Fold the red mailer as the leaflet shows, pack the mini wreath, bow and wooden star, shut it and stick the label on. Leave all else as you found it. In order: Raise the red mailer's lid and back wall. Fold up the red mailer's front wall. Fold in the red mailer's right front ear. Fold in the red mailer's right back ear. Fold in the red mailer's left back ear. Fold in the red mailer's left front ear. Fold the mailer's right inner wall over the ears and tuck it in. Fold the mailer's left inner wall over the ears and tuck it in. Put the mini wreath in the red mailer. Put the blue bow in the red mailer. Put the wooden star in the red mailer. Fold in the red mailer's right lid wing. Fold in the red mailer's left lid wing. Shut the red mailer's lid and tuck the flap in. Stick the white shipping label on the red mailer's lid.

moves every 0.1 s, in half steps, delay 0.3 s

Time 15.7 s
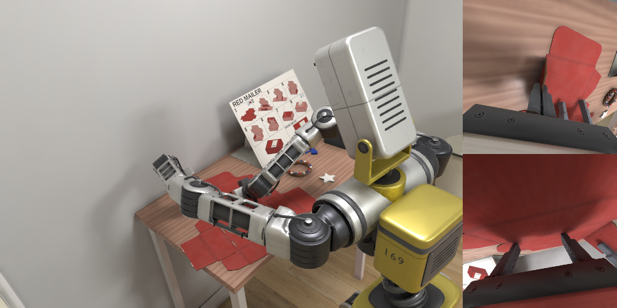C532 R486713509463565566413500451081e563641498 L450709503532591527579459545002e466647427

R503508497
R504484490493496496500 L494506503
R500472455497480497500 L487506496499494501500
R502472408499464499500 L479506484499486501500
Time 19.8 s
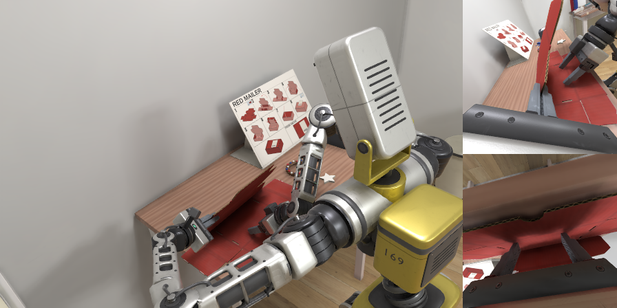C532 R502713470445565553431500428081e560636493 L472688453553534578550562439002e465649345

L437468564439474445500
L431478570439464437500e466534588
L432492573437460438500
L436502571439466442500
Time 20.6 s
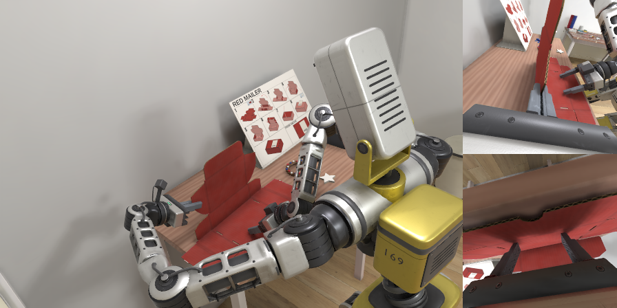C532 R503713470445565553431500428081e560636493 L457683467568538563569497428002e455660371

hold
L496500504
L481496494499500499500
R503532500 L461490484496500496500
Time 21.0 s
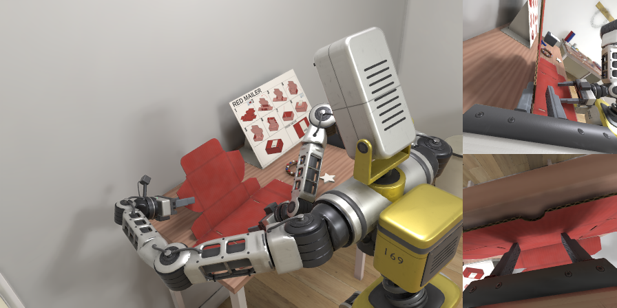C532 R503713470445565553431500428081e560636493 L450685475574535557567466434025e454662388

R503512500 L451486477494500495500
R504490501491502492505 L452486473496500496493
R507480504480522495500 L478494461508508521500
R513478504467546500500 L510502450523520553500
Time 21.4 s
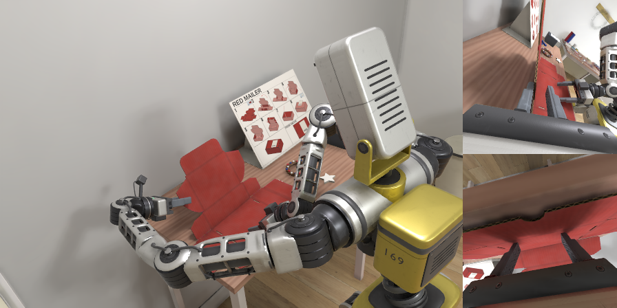C532 R503713470445565553431500428081e560636493 L448684474574535557567464435025e454661389

R520486502459562501506 L533510446532528572494
R523488502455572500500 L543516455538536577500
R524488500452576500506 L554520473541544577497
R523488499450576501500 L566526495543552571500e507488453
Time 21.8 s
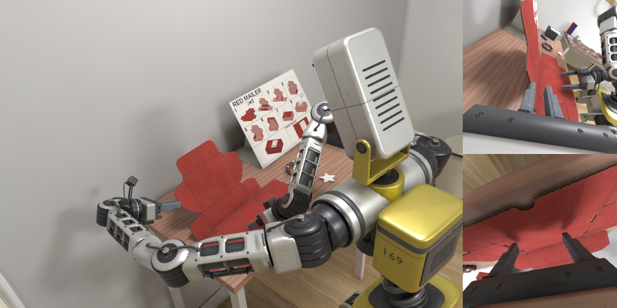C532 R505710470455573551420492441086e563636496 L442682465572544554567479429018e454659384

R521490497450576501506 L574530516543560566500e503492481
R519492493450576501500 L581534533541566562500
R518496492452576503505 L584538544540570560493
R517502493452576503500 L586542551541572559500
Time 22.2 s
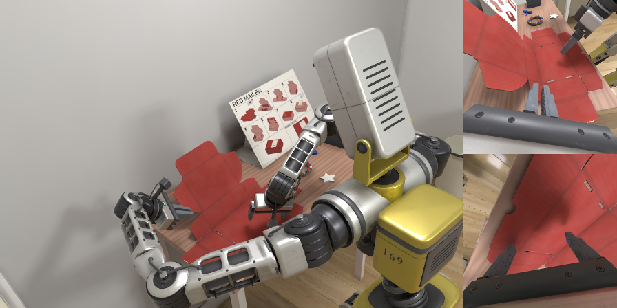C532 R509707470481590539402480497098e566641501 L453686459557565551538535414007e456655367

R511518497459562501500 L588550555538570556500
R504542498476536500500 L586562556535562551500
R501548499492514500500 L572568549526546537500
R500528500 L546568533512524519500
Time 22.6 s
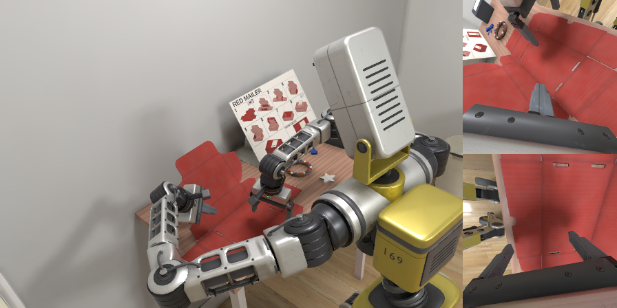C532 R514706469494599510418489556109e573648508 L471694468549575545472563427000e455658371

L524554519
L507528507500500500500
hold
L500500500
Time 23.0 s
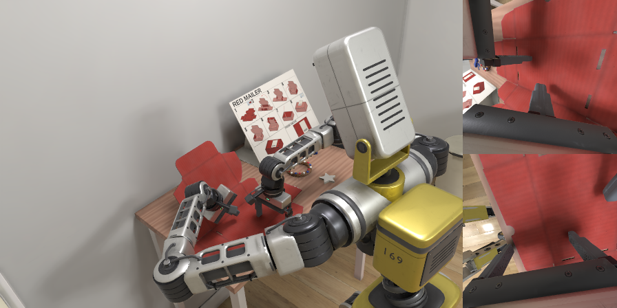C532 R514713468495600500429497570109e576654509 L486708478543579544433560456000e455664382

hold
R501494499500498500500 L503500497500498500500
R503482497499494501500 L504498493501496499500
R503484497499494501500 L504498490501494499500
R501506499500496500500
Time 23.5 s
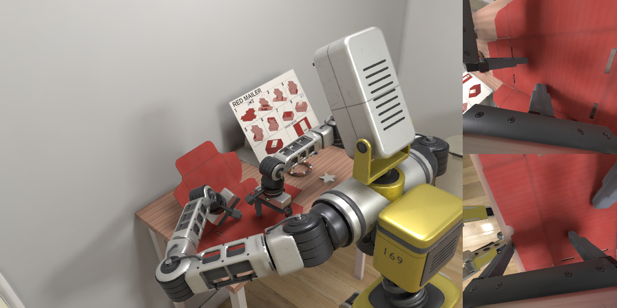C532 R514713469495600500429496570109e576654509 L487711479543579544433560456000e455666383

R500518500
R499514501
hold
hold
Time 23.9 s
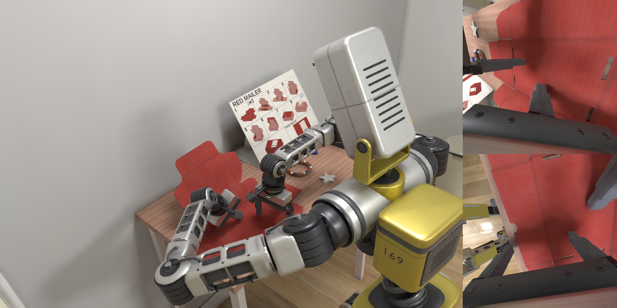C532 R515711468495600500426496567109e576654510 L488711477542578546435561454000e455666381

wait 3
L501498499
L503498497
L501498499
hold
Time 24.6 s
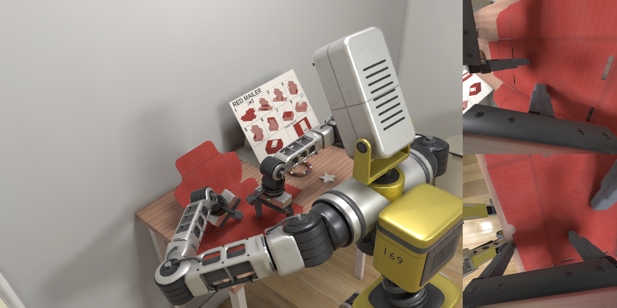C532 R514713468495600500426496567109e576654510 L488711477542579546435561454000e455666381

hold
R500504500 L500512500
R500510500 L500526500
R499512501 L500534500
R497510503 L500530500
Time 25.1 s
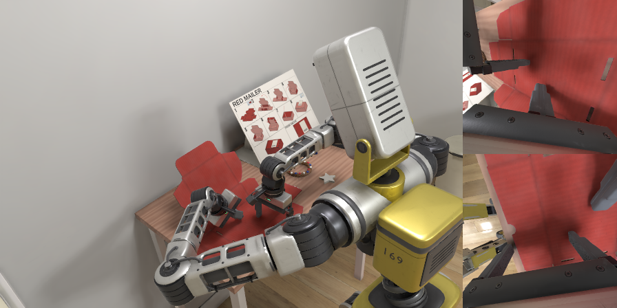C532 R514713468495600500426496567109e576654510 L488710477542579546435561455000e455665380

R493506507 L500528500
R489504512
R489502512
R493498507
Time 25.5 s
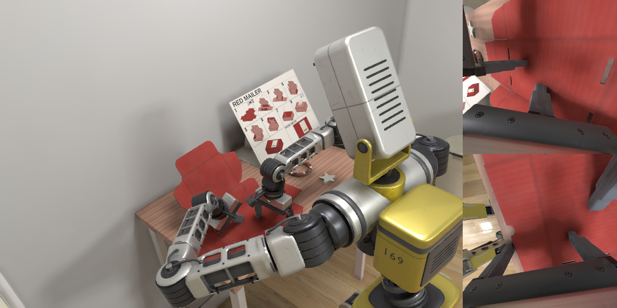C532 R514715468495600500426496567109e576655510 L488714477542578546435562455000e456667380

R493490507
R492482509
R491474510500500503500
R486470512499500504500
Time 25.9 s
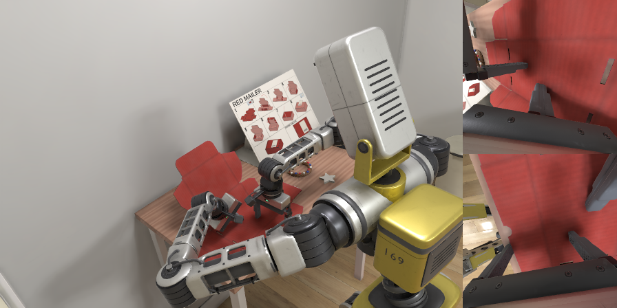C532 R513715469495600499426497567109e576656509 L488714477542578547436562455000e456667380

R481464518495500506500
R477462522493502507485
R474464525495502509500
R472470528496502510479
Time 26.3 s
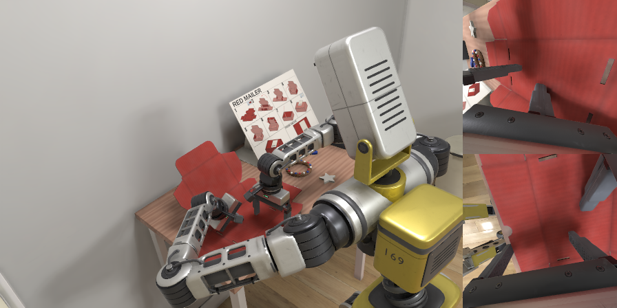C532 R513711469495600499426497567110e576654510 L488714477542577547436562455000e456667380

R474480525496502510500
R473490527496502510484
R473496527493500510500
R473502527495500509490
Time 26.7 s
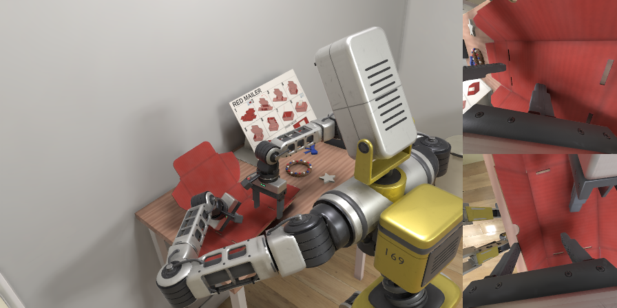C532 R510702472491599493426498567076e578651511 L487714477541578547435562455000e456667380

R475508528496502507500
R473516527497502506495
R474522525499500504500
R478524521497500503500
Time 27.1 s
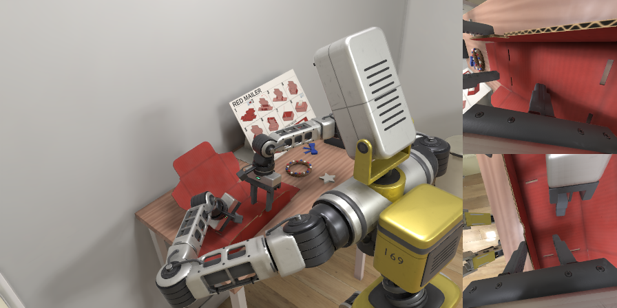C532 R505701476486598488426498567050e579652512 L487714477542578547435562455000e456667380

R484526518497500503500
R488522513499500504500
R500504503501500501500
R515486489
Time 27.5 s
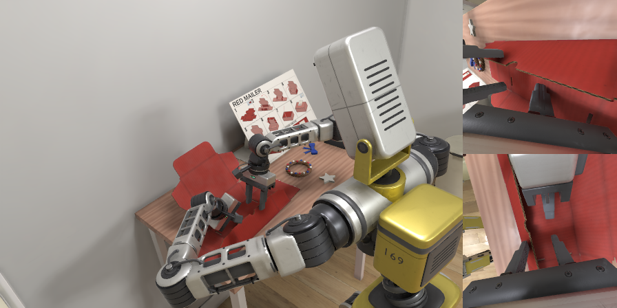C532 R500703481483597485426497567045e578654511 L487714477542578547435562455000e456667380

R530478476504500496500
R538478467508500494500
R541486464508500494500
R545490462505500494477
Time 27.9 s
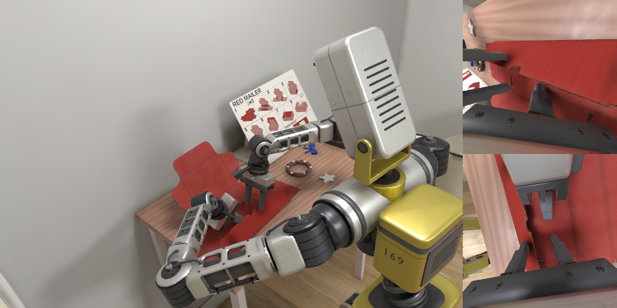C532 R501704480482597485426497567045e579654512 L487714477542578547435562455000e456667380

R557472470500500497500
R569454484493500502476
R587478505489500503500
R596520525487500502500
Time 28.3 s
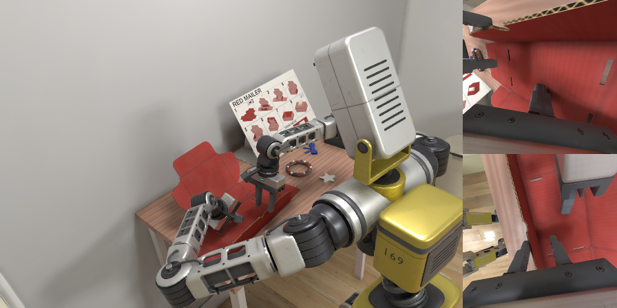C532 R510700472486598490426496567024e581651513 L487714477542578547435562455000e456667380

R588552549490500502500
R570568563493500502500
R542570549496500502500
R518564525
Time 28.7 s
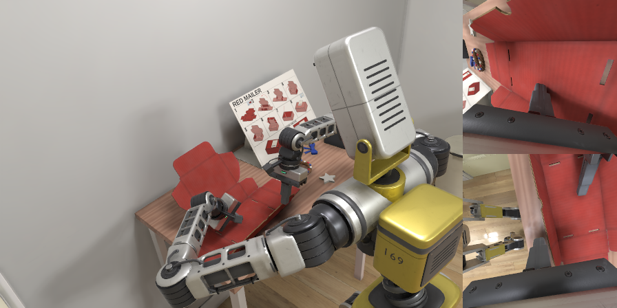C532 R527697473484597484426499567000e597652520 L487714477542578547435562455000e456667380

R505540507
hold
hold
hold
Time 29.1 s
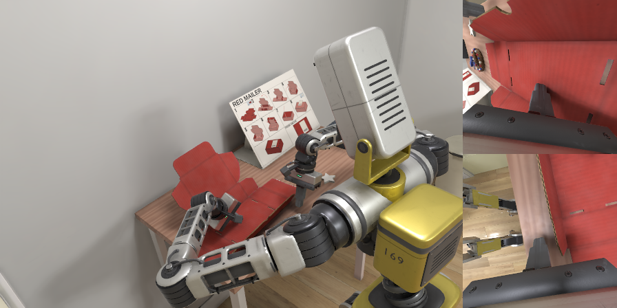C532 R538710482482596481426500567000e613660522 L487714477542578547435562455000e456667380

hold
hold
R496502504
hold
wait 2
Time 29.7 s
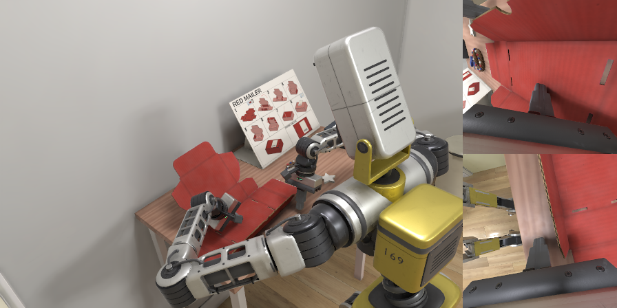C532 R538712482482597481426500567000e613661522 L487714477542578547435562455000e456667380

R472500531499498499500
R445500561
R432496563500498500500
R433490545
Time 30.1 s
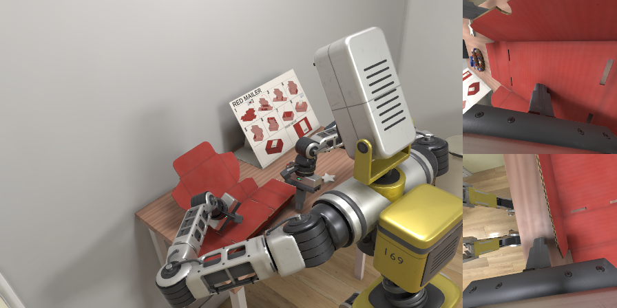C532 R538712483482597481426500567000e613661522 L487714477542578547435562455000e456667380

R429478519
R428470497
R439474472
R455484454
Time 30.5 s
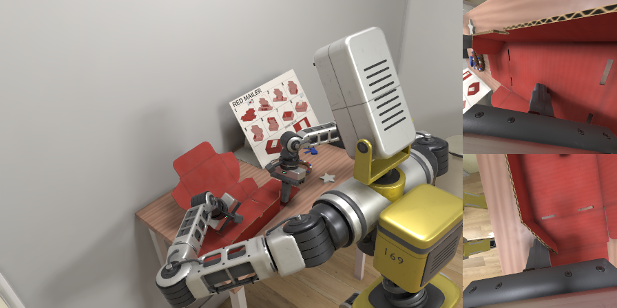C532 R525711493483597480425500566000e604660521 L487714477542578547435562455000e456667380

R475500450
R489514452
R498526455
R501528466
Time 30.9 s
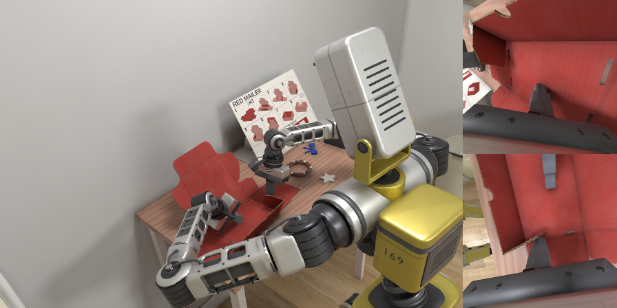C532 R513706488483597481425500566000e591658517 L487714477542578547435562455000e456667380

R500504503
R499478543
R508478566
R519494571500498500500
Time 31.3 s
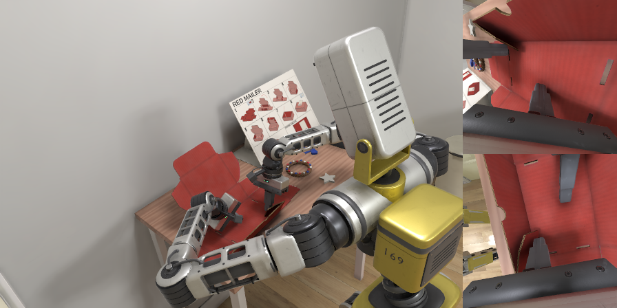C532 R511710479483597481425500566000e588660516 L487714477542578547435562455000e456667380

R523502580507484507500
R517504585516466512500
R505504588529452518500
R493502585539442522500
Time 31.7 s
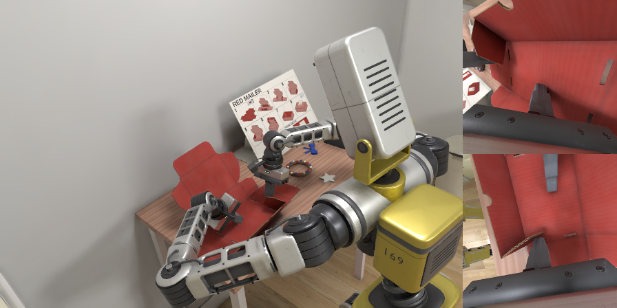C532 R513706490483597481425500566000e593658518 L487714477542578547435562455000e456667380

R483500579545438522500
R475498572549438520500
R465498566551438519500
R457500563550436516500
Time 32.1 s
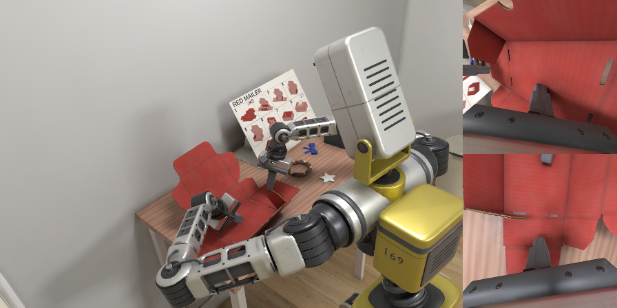C532 R515707508475596493409479536000e600657520 L487714477542578547435562455000e456667380

R442498558550436513500
R430498548549440509500
R422498515539450505500
R430500480524462500500
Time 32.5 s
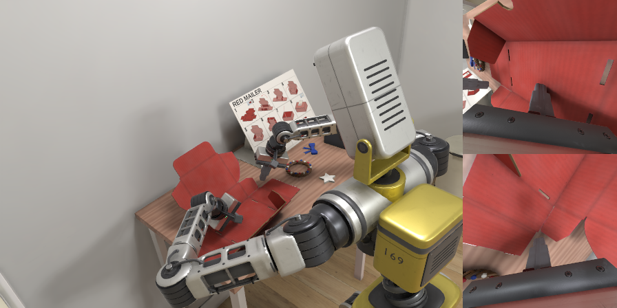C532 R508706523460591512409462481000e602656521 L487714477542578547435562455000e456667380

R479502449498478490500
R533506436475490480500
R555512433462494474500
R553528429457494472500
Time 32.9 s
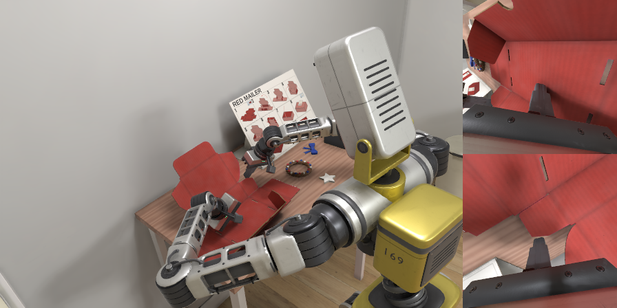C532 R493706526450584520426470440000e593655518 L487714477542578547435562455000e456667380

R537524429462496479500
R526510429469498483500
R498496434478496486500
R467488435487490491500
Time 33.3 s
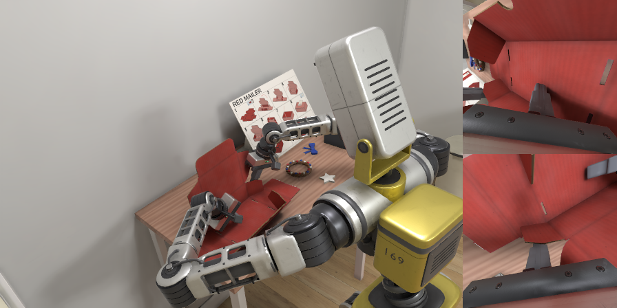C532 R501706514463593498425469442000e594655519 L487714477542578547435562455000e456667380

R445498448497486494500
R442512475503486497500
R443524492506484500500
R456528498506482503500
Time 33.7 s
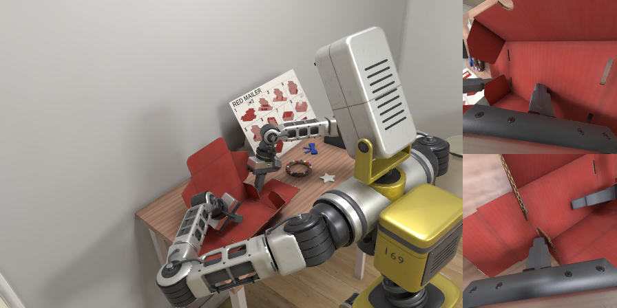C532 R502706501471594481423465446000e590656517 L487714477542578547435562455000e456667380

R496506502506484503500
R539480505506486500500
R562478518508488497500
R567492528508488494500
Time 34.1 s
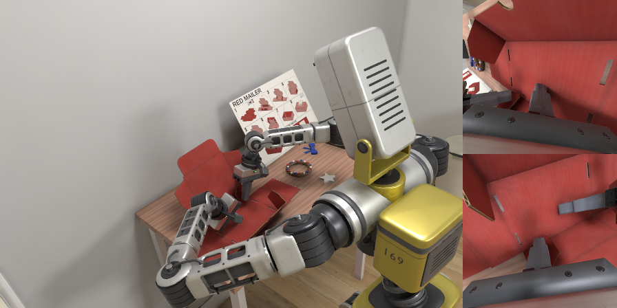C532 R491709497474595480430468436000e577657510 L487714477542578547435562455000e456667380

R567502539509494487500
R570506544512498481538
R572512543518500474500
R571518537522502469540
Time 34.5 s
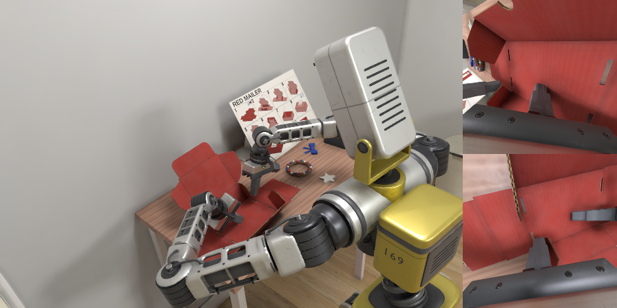C532 R502706500477596483437472428000e586655516 L487714477542578547435562455000e456667380

R551528524519502476540e506488503
R528536514509500487540e504500501
R510526507503500494518 Le499500504
R500510503
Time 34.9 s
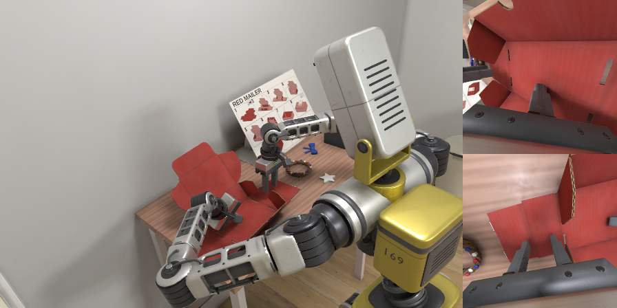C532 R518708508495600496434493425040e592651518 L487714477542578547435562455000e456667380

hold
hold
hold
R499502501
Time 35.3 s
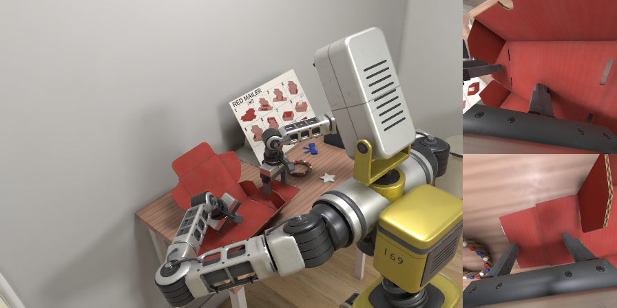C532 R521713510501600500433501426088e592651518 L487714477542578547435562455000e455666380

R499504501
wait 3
R499482501497518503494
R500462500494538503484
R500446500493554505500
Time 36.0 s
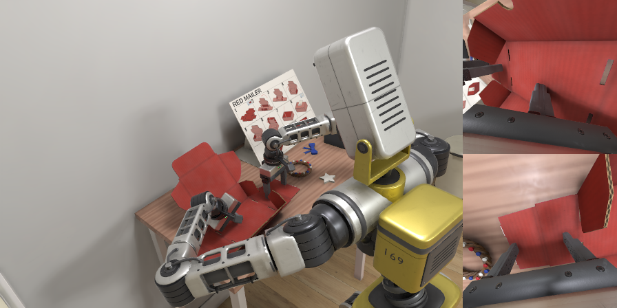C532 R521713510500600500433500425088e592652518 L487714477542578547435562455000e455666380

R499438501490564505491
R499434501489568506500
R499434501489568506491
R497436503488568505500
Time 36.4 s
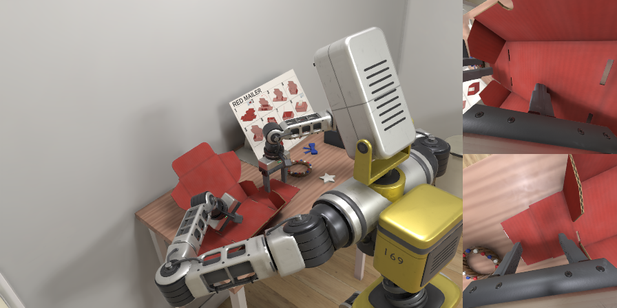C532 R521706510498600497417497444072e594649519 L487714477542578547435562455000e455666380

R495440506486568504493
R489446512480566504500
R485452516478566504495
R481460521472564504500
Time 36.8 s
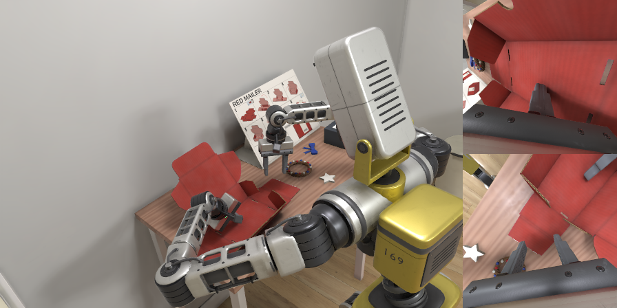C532 R521692510490599492401490491054e598644520 L487714477542578547435562455000e455666380

R476466524468560506497
R470474530462558506500
R465480536459554506500
R461488540455550508500
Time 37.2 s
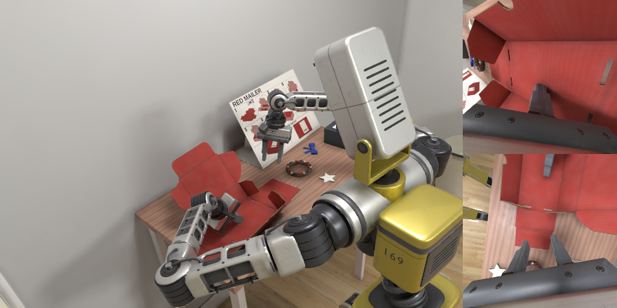C532 R519680513481597483409490541042e599641520 L487714477542578547435562455000e455666380

R456496543452548511500
R453500546450548511500
R449504545450546511497
R440512540452546511500
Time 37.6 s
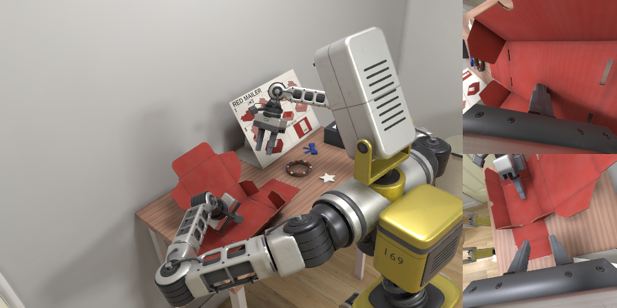C532 R512675520466587465434504575039e598644520 L487714477542578547435562455000e455666380

R434520529457542509500
R441530506473526506500
R451538483490510502500
R456540471496502499500
